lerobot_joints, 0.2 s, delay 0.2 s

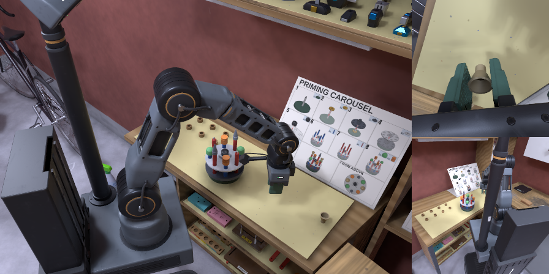R joints 1 17 114 0 50 16, 465 -9 105, 0 0 -100, 29 96 0, 25. Torso joints 531. Base. Camera 79 -675 922, 19 74 -64, 97 -26 -2
{"j1.pos": 1.2, "j2.pos": 16.9, "j3.pos": 113.6, "j4.pos": -0.2, "j5.pos": 49.6, "j6.pos": 15.9, "grip.pos": 27, "t1.pos": 531.2, "forward.pos": 0.0, "left.pos": 0.0, "turn_left.pos": 0.0}

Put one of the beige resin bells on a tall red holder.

{"j1.pos": -10.5, "j2.pos": 7.1, "j3.pos": 117.5, "j4.pos": 0.3, "j5.pos": 55.7, "j6.pos": 27.4, "grip.pos": 14, "t1.pos": 531.2, "forward.pos": 0.0, "left.pos": 0.0, "turn_left.pos": 0.0}
